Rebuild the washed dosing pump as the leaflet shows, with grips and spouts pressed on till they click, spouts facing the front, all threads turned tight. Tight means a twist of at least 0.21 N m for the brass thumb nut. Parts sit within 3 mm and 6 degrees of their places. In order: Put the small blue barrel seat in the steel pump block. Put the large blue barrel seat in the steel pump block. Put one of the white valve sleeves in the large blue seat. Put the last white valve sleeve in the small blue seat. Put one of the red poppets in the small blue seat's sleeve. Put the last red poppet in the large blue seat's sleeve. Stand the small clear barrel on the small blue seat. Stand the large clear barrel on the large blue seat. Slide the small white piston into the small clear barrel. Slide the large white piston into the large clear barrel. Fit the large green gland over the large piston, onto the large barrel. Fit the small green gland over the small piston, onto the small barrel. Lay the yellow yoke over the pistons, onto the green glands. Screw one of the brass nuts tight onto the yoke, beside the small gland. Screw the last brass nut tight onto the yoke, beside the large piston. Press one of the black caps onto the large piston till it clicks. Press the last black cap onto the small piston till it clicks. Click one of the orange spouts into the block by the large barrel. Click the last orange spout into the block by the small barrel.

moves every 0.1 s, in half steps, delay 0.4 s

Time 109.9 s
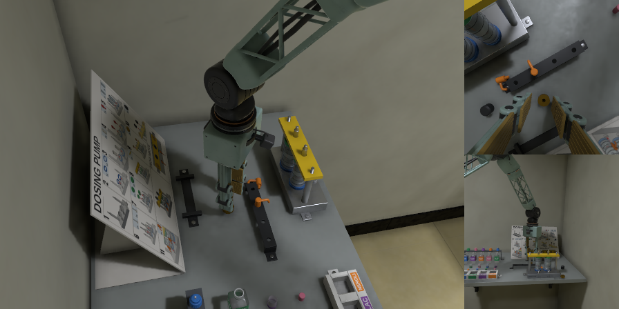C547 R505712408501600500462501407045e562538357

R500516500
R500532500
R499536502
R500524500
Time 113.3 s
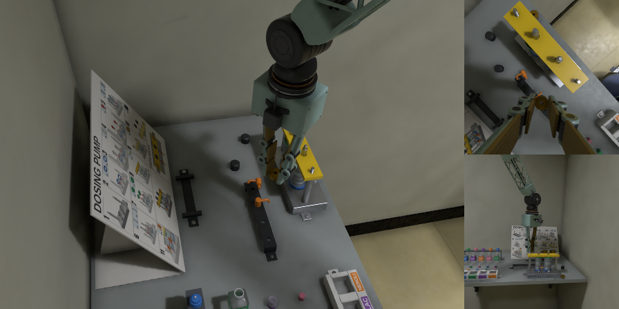C547 R534685410499600500589501454027e588514350

R539484503498444499500
R538492504498444499500
R537498503501448498500
R528504502501460498500
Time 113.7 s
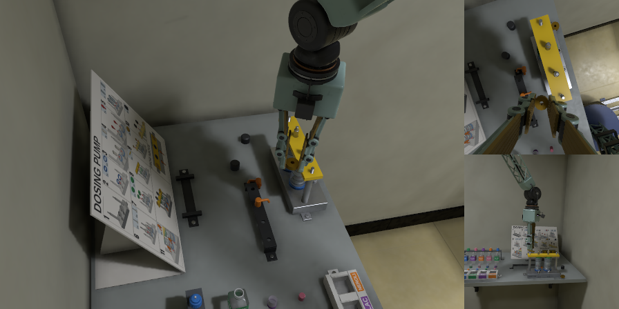C547 R541679411500600500600500491027e595509348

R519504501501474498500
R509504501498486499500
R503500499498496499500
hold
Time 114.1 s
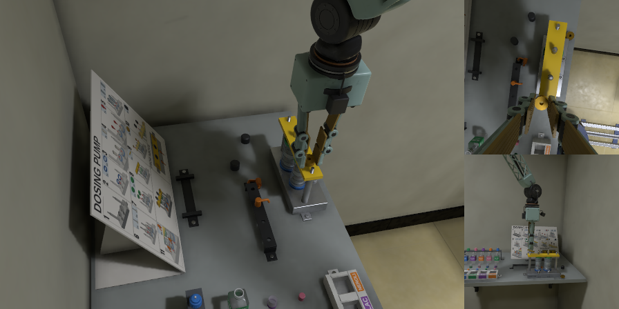C547 R549677411499600500595501531027e600506348

hold
R500508500
R500518500
R499520502
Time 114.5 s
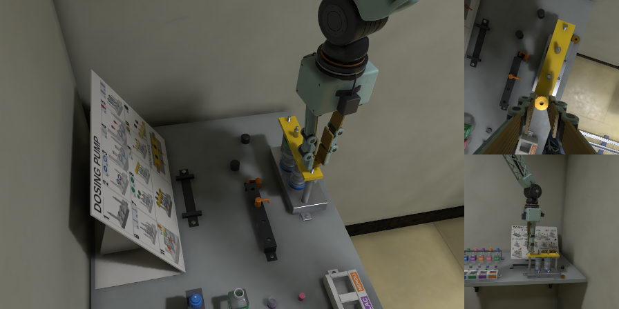C547 R551678412500600500592500540027e600507348

R500518500
R500516500502500501500
R500518500
R500510500
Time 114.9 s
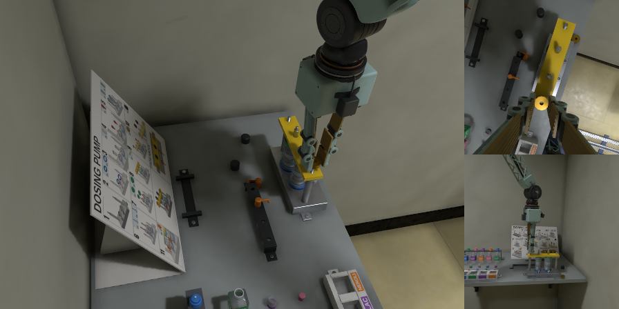C547 R551680412500600500592500539027e599508350

hold
hold
R500504500500534500500
R499504502500570500500
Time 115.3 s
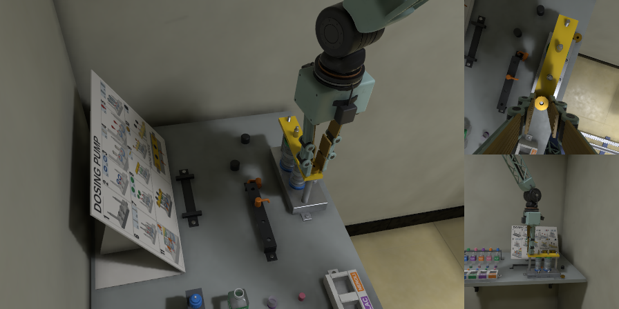C547 R551684411500600501592500539027e598509351

R499504502500582500500
R499504502500582500500
R499504502500582500500
R499504502500582500500
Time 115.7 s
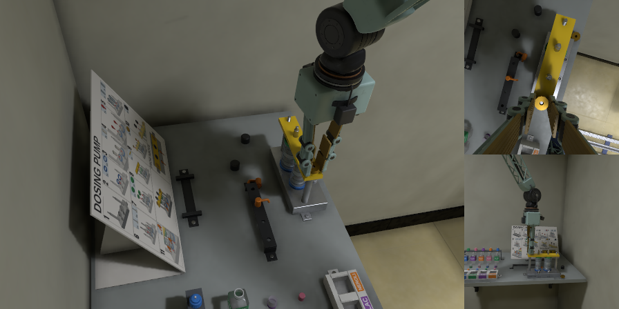C547 R551684411500600500597500523027e598509351

R499504502500582500500
R499504502500582500500
R499504502499582502500
R499504502500582500500
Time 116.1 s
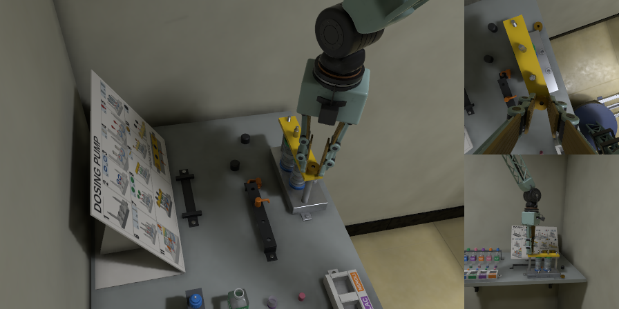C547 R551684411500600500592500461027e598509351

R499504502500582500500
R499504502500582500500
R499504502499582502500
R499504502500582500500
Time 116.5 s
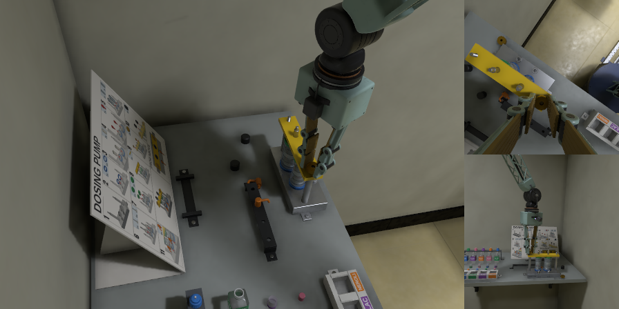C547 R551684411500600500545500411027e598509351

R499504502500582500500
R499504502500582500500
R499504502502582501500
R499504502502582501500
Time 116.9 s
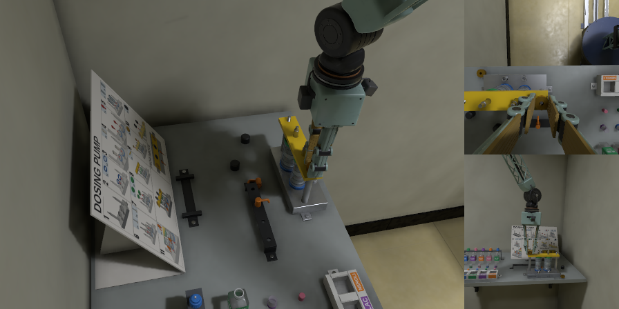C547 R551684411501600500485500401027e598509351

R498504503500582500500
R498504503500582500500
R499504504502582501500
R501504503502582501500
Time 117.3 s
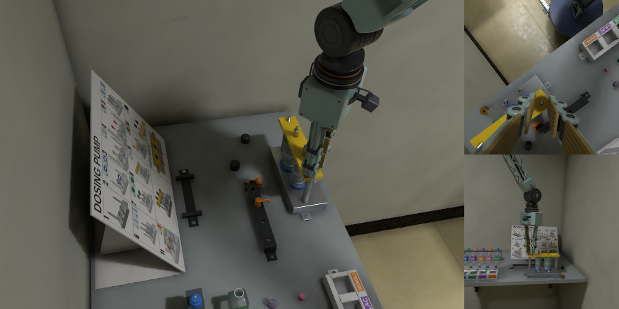C547 R551684411500600500436500423027e598509351

R499504504500584500500
R499504504500582500500
R501504503502582501500
R501504503502582501500
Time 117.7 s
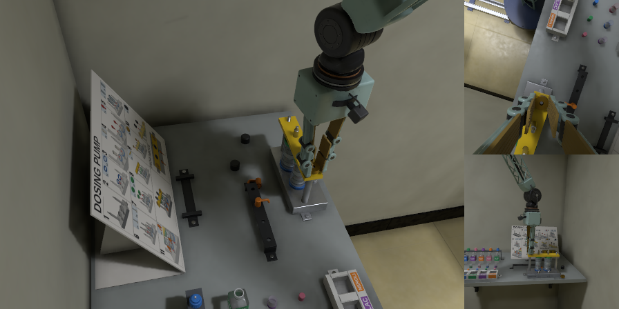C547 R551684411500600500403500475027e598509351

R501502503500582500500
R501502503500582500500
R501502503500582500500
R501502503500582500500
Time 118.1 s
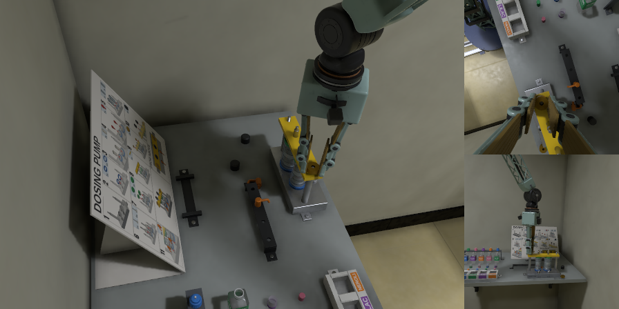C547 R551684411500600500407500537027e598509351

R501502503500582500500
R501502503500582500500
R501502503500582500500
R501502503500582500500
